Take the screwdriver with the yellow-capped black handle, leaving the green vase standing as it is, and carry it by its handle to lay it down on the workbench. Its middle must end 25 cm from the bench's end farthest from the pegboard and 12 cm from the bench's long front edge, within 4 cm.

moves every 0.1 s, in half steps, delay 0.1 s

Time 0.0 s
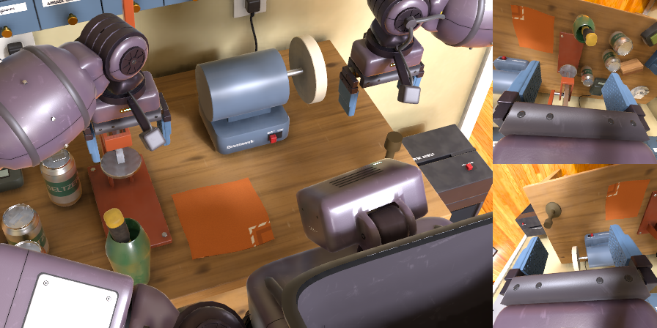C548 R560681447500600500406500465094e644652462 L466682422500600500406500466094e411652356

hold
R492504498503496504500 L490498497
R479510492507490508500 L478496491
R460516485509484513500 L459492484
R447522481514478518496 L443490479
R439526479515476520500 L434488475
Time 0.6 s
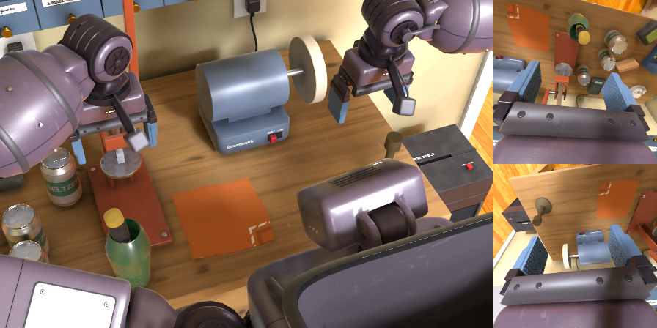C548 R552685444490599507411494454090e640653464 L458681419500600500406500466094e409655349

R434528476515476520500e455502520 L429486472
R430530475516476521500e449498517 L425486470
R428530474516474521496 L425486472
R428528474515474523500 L425484472
R430530475514476522500 L425486472
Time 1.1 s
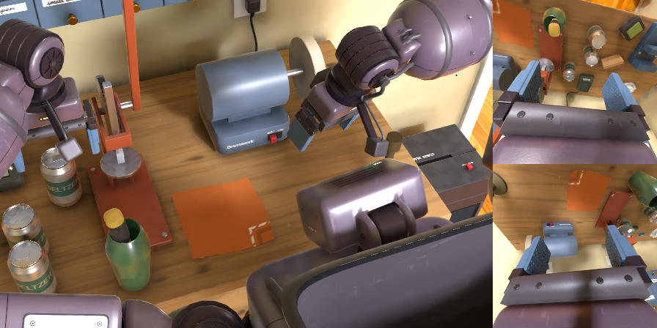C548 R534693438468593516427487433086e625654470 L438677411500600500406501466094e408660335

R429530477515476520500 L430488475
R428530474516476521496e438516518 L438488476
R430530475515476523500e440514513 L452490481
R430530475515474523500 L465494485
R429530477516474521500 L479496492
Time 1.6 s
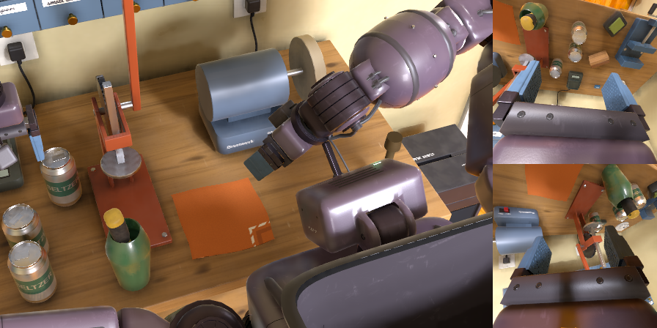C548 R514701431446582519447485416082e608659475 L423674405500600500406500466094e408664327

R430530475515476520496
R430530475515476520500
R431530477516476521500
R429530477515476523500
R428530478515476523496
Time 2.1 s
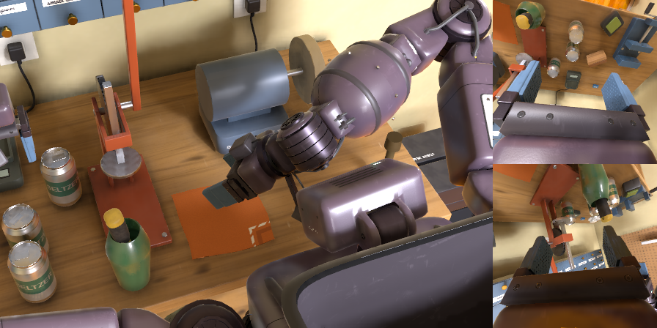C548 R495709424428567515471490405078e590670477 L422673405500600500406500466094e408664327

R430532479516474521500e448546501
R432534480516474521500e452548499 L500500500
R435532482516476521500
R442528487515476520496
R453522492513478520500
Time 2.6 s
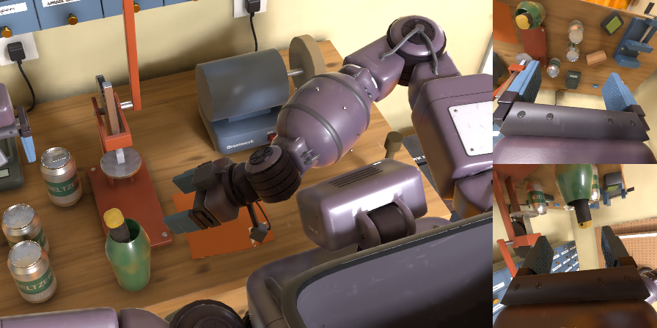C548 R477717418414550504495501400070e578683477 L422674405500600500406500466094e408664327

R469518496512482517500
R483512498508488511500
R493504501
hold
hold
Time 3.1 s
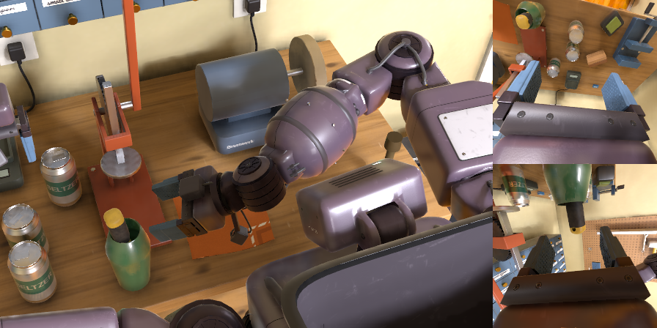C548 R473719417410543499504507400070e577689478 L422673405500600500406500466094e408664327

R497502501
R483508498
R469514496
R453520495
R444524495
R446524496
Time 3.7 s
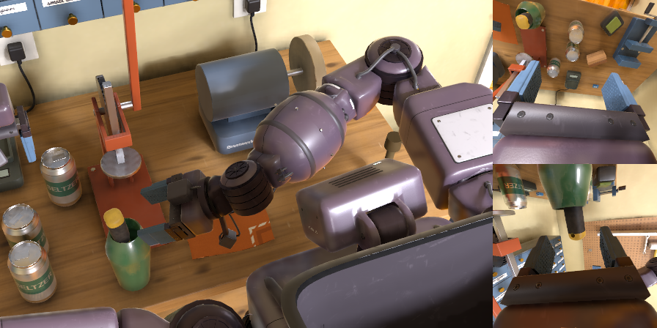C548 R465723417410543499504507400070e569693475 L422674405500600500406500466094e408664327

R454522498
R467516499
R479510501
R490506502
hold
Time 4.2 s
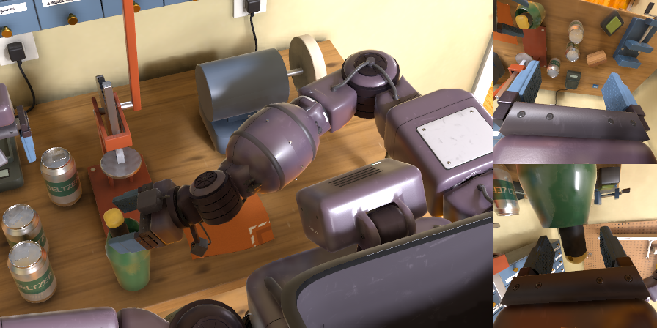C548 R455727416410543499504507400070e563696472 L422674405500600500406500466094e408664327

R500500500
R500500500500500500460
R500500500500500500460
R500500500500500500460
hold
R500500500500500500460
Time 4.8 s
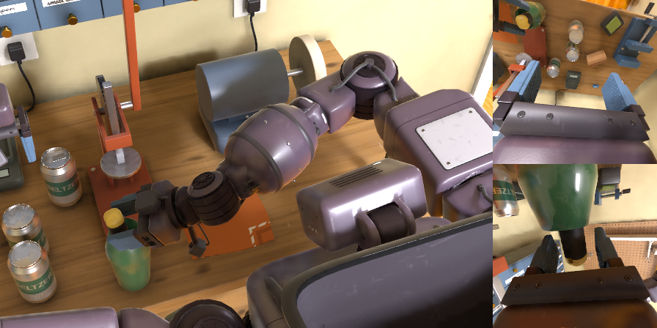C548 R455728416410543499504507400042e563696472 L422674405500600500406500466094e408664327

R500500500500500500460
R500500500500500500490
R500500500500500500490
R500500500500500500490
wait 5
R502484501
R505464503
R504438502
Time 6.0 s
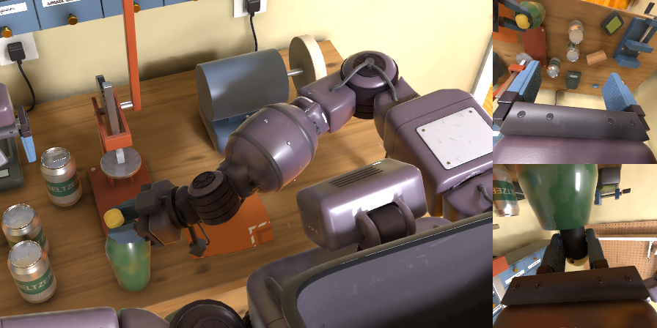C548 R455725417410543499504507400033e563693472 L422674405500600500406500466094e408664327

R502418501
R500402500
R500394500e512404488
R500388500e515402483
R500390500e517410479
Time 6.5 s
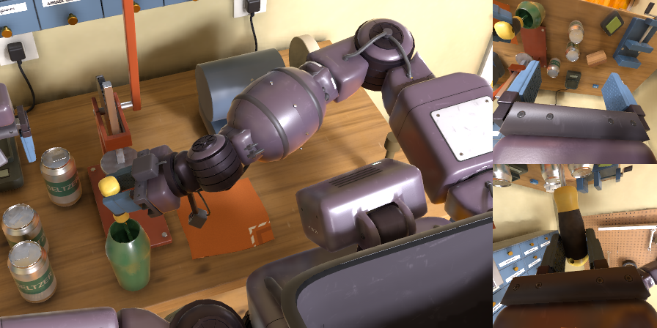C548 R456701417410543499504507400033e566670470 L422674405500600500406500466094e408664327

R500410500e515430483
R499434502e511450486
R499464502e506474492
Re502490496
R500500500
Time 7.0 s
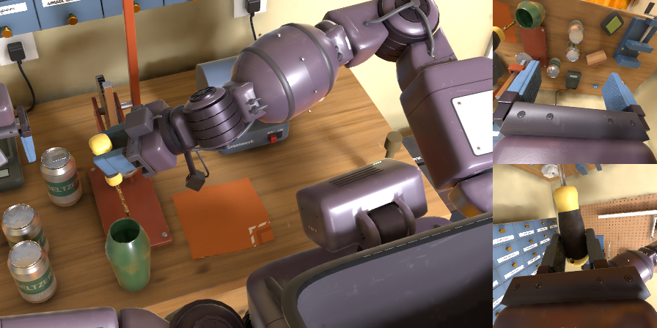C548 R456683417410543499504507400033e569658467 L422674405500600500406500466094e408664327

hold
hold
hold
R518502513497504492500
R537508529495506482500
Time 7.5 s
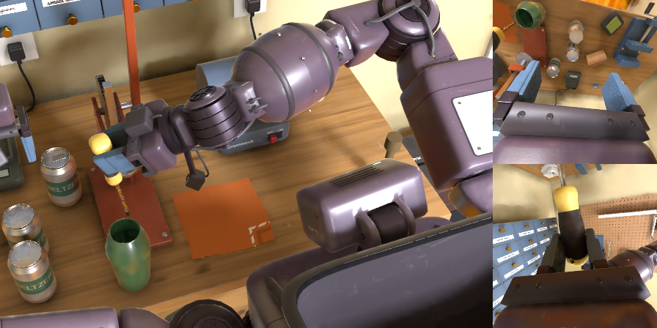C548 R456683417410544499504506400033e570657467 L422674405500600500406500466094e408664327

R558516546493508472500
R569524554492510467500
R578534563491510464500
R581546566492510463500
R584554565492512463500e562502515
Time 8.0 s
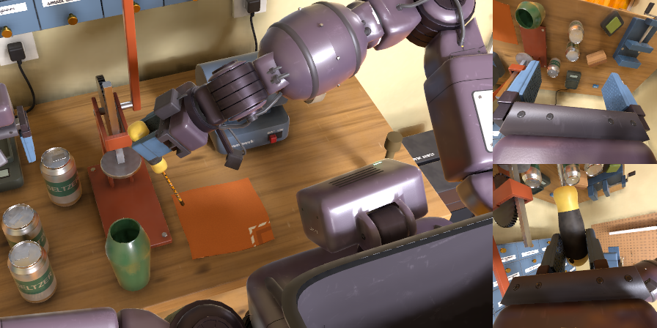C548 R473690431426567502496499400033e587653470 L422674405500600500406500466094e408664327

R581560562492512463500e556508514
R579564561491510464500e551516514
R578568560491510464500
R577572557492512463500
R573576556492512463500
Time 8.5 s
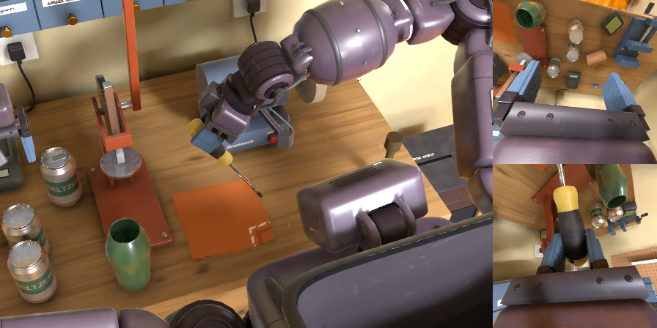C548 R495706448452588502485494401033e600657474 L422673405500600500406500466094e408664327

R570580552492510463500
R569582549493510463500e515524510
R566584548493512463500e509522509
R562584546491512464500e505528509
R559588542491510464500e497534510
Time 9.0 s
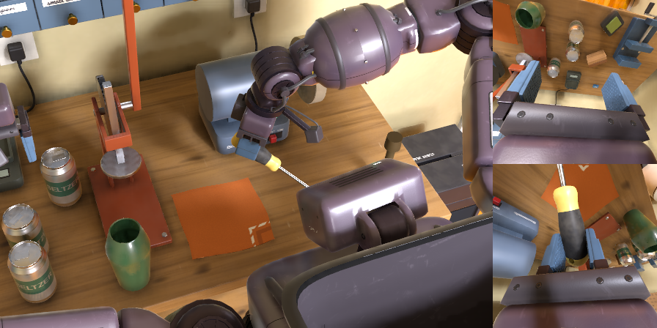C548 R514729462484599499472494404033e605665477 L422674405500600500406500466094e408664327

R557590539493510463500e488540512
R551596536493512463500e479544512
R544596533493512465500e472544511
R536586522493508470500e471544508
R525574512495506478500e472542507
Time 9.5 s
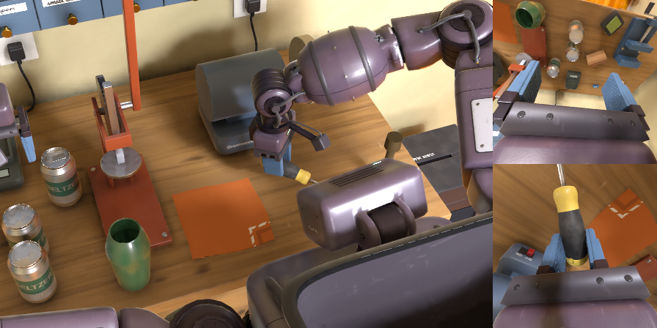C548 R527754472516598491461498408033e600677480 L422674405500600500406500466094e408664327

R513560506496506485500e476534504
R507548504498504490500
R503534504
R505532498499500497490
R508534497499500497490
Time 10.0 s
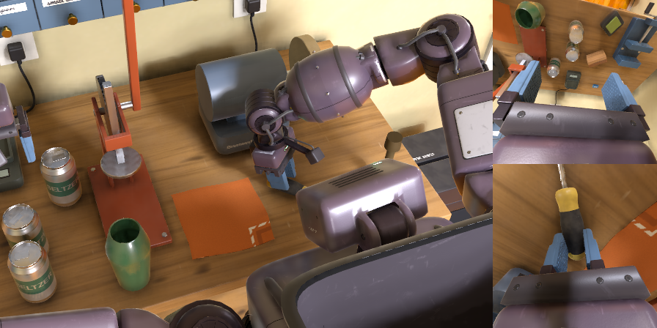C548 R529765473525596488458500409028e595682480 L421673405500600501406500466094e408663327

R510536498499500497490
R514536498497500496490
R517538497497500496490
R520538496497500496490
R518534495497500496490
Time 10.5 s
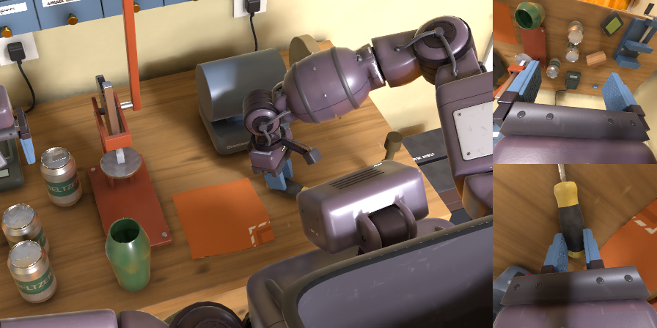C548 R528765474525596489458500409028e595683480 L421674405500600500406500466094e408664327

R518534495497500496490
R517536497497500496490
hold
hold
R518536495
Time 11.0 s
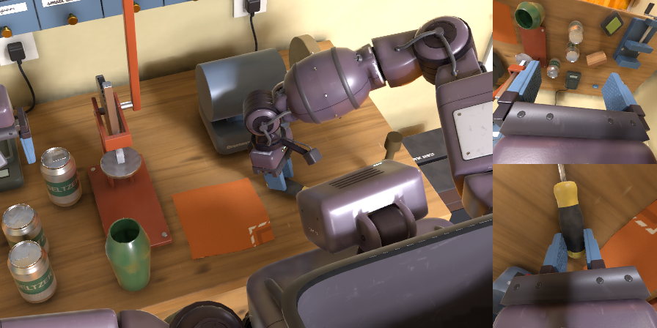C548 R528765474525596489458500409027e595683481 L421674405500600500406500466094e408664327

R518536495
hold
hold
R512526497497500496538
R508516497
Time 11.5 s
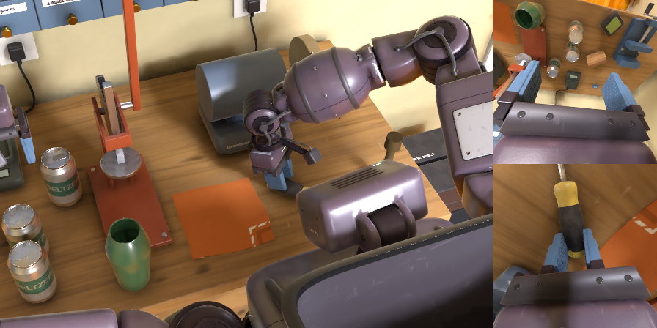C548 R528765474525596489458500409026e595683481 L421674405500600500406500466094e408664327

R507516499
R509514500
R505496498
R500464500
R503438495
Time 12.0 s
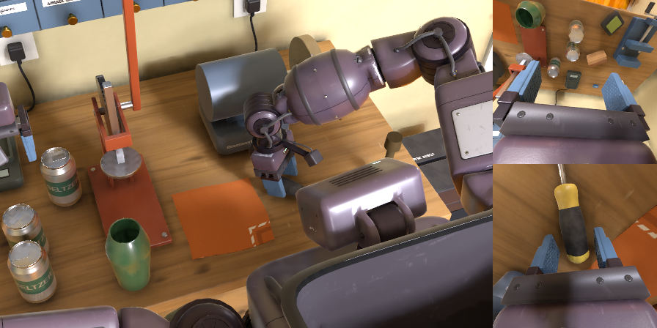C548 R529764474526596488458500409064e596682481 L422673405500600501406500466094e408664327

R506422492e516448490
R512410488e523440489
R518408477e530444488
R522426473e532456489
R523450476
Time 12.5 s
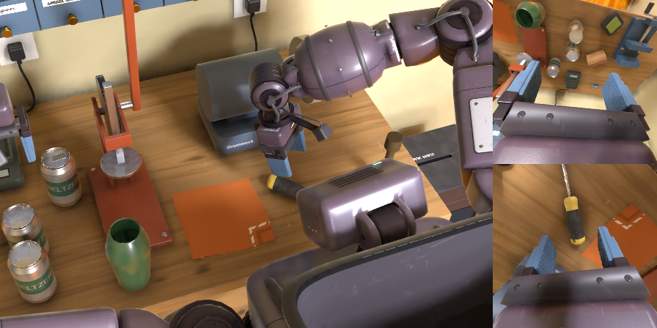C548 R532742469526596488459500409064e603667478 L422673405500600501406500466094e408664327

R514478485
hold
R500502500
hold
hold
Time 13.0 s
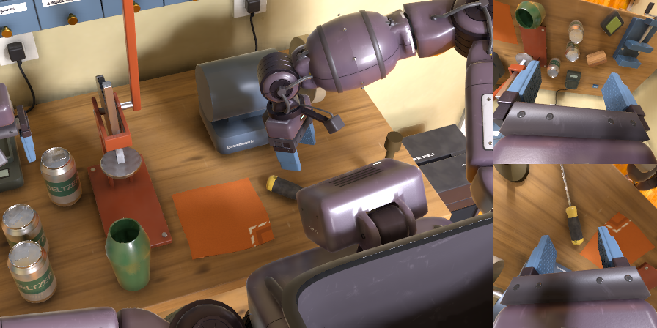C548 R535737467526596488458500409064e605665477 L422673405500600500406500466094e408664327

hold
R499504502
hold
hold
hold
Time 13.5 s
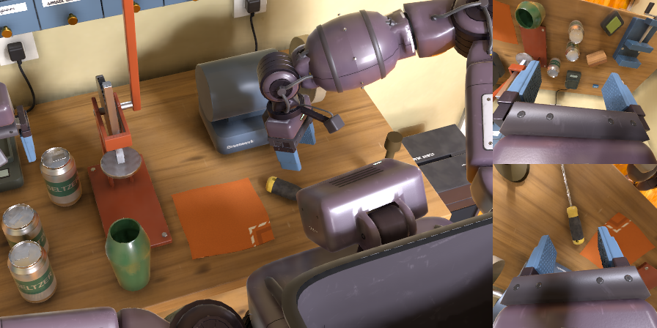C548 R535737467526596488458500409064e605665477 L422673405500600500406500466094e408664327

hold
hold
hold
hold
hold
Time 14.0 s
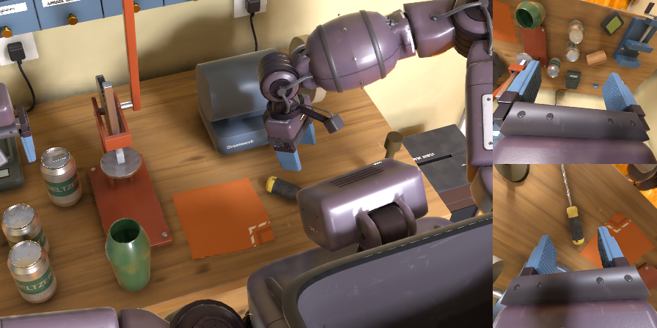C548 R535737467526596488458500409064e605665477 L422673405500600500406500466094e408664327

hold
hold
hold
hold
hold
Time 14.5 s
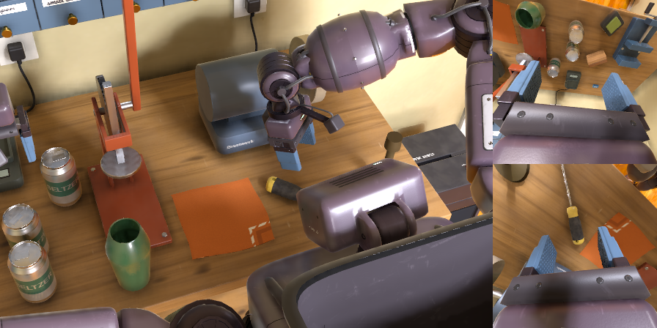C548 R535737467526596488458500409064e605665477 L422673405500600500406500466094e408664327

done
